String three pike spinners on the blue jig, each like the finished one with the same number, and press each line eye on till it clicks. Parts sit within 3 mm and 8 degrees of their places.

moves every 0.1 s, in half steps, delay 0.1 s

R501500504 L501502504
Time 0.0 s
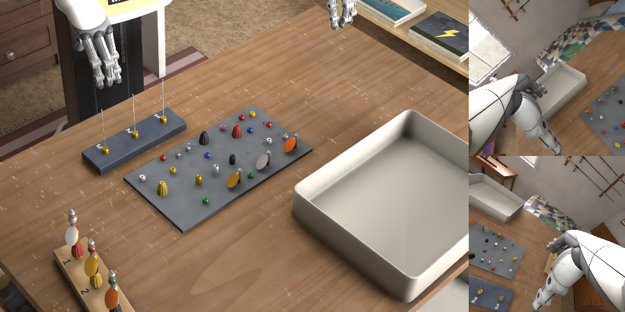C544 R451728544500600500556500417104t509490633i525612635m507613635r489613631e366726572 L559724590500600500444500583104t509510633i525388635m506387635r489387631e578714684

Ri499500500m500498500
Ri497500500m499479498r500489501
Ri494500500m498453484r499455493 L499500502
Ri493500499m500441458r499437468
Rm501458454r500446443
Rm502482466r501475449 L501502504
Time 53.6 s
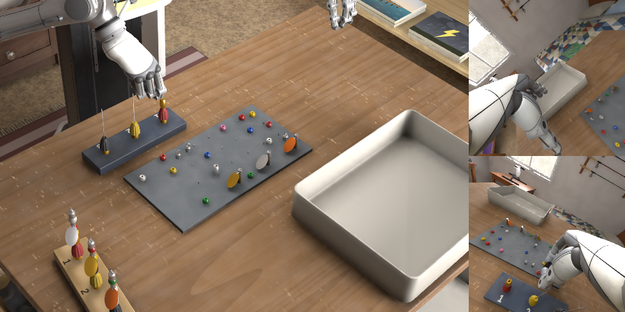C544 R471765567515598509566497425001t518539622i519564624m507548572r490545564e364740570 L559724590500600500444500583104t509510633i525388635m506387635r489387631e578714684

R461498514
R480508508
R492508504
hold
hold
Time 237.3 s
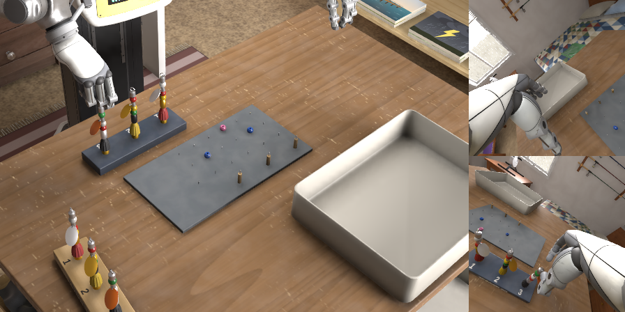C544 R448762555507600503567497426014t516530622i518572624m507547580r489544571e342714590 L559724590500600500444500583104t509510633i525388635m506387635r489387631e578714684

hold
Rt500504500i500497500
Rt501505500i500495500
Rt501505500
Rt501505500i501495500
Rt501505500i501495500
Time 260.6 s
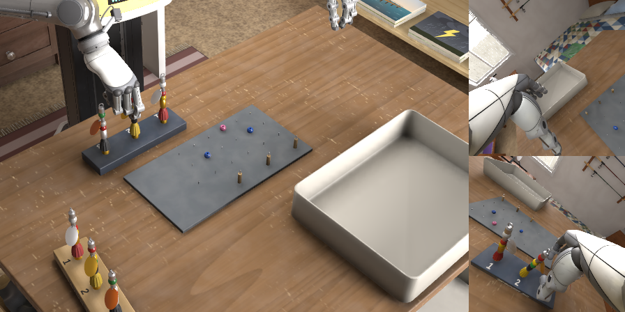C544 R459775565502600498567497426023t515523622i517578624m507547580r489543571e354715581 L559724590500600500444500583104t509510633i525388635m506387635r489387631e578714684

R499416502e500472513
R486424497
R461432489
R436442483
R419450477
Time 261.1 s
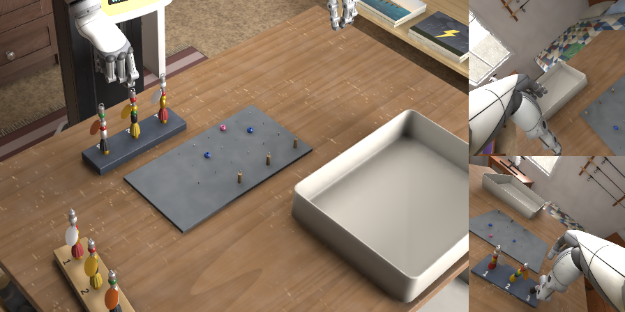C544 R455753564502600498567497426023t515523622i517578624m507547580r489543571e350710586 L559724590500600500444500583104t509510633i525388635m506387635r489387631e578715684

R410460472
R408468471499500502500
R414476473
R427484477
R446490484
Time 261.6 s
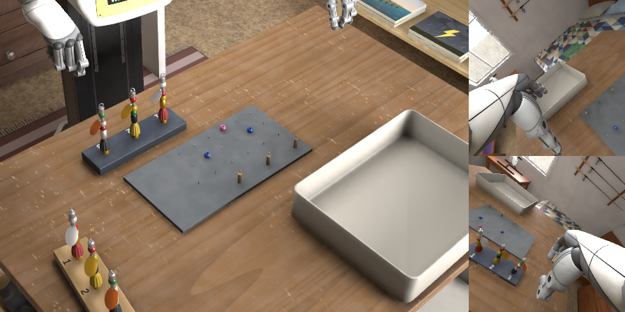C544 R432743556502600498567497426023t515523622i517578624m507547580r489543571e333714600 L559724590500600500444500583104t509510633i525388635m506387635r489387631e578715684

R465496490
R482498496
hold
hold
hold
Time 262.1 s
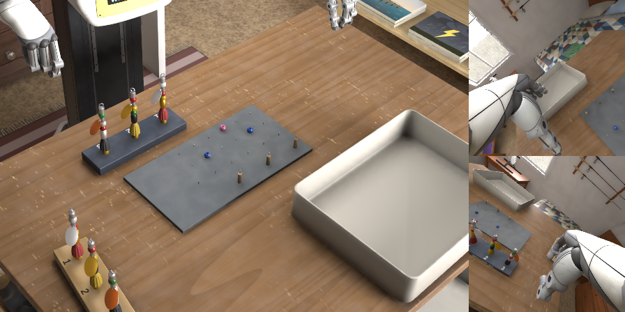C544 R423741553502600498567497426023t515523622i517578624m507547580r489543571e328715605 L559724590500600500444500583104t509510633i525388635m506387635r489387631e578715684

hold
hold
hold
hold
hold
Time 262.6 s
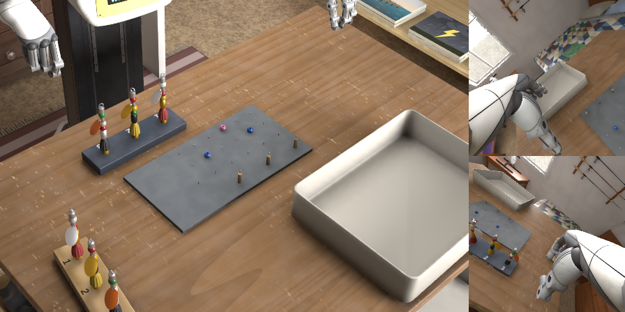C544 R423741553502600498567497426023t515523622i517578624m507547580r489543571e328715605 L559724590500600500444500583104t509510633i525388635m506387635r489387631e578715684

hold
hold
hold
hold
hold
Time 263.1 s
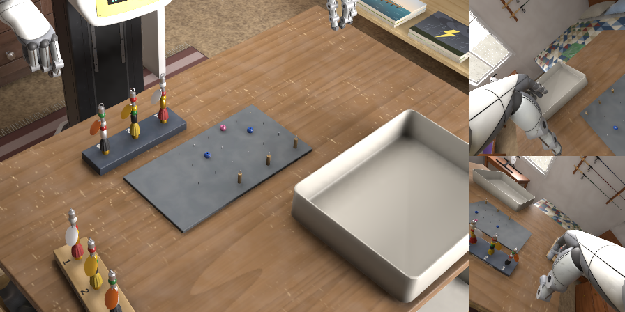C544 R423741553502600498567497426023t515523622i517578624m507547580r489543571e328715605 L559724590500600500444500583104t509510633i525388635m506387635r489387631e578715684

done
